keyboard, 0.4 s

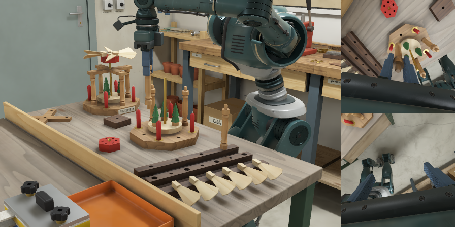R -29 140 1819, 0 100 0, -28 0 96, 110. L -66 265 1191, 0 100 0, 22 0 97, 21. Base. Camera 500, 0 32 95, 100 -1 0

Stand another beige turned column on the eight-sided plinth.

L> a11 f67 w9 x21
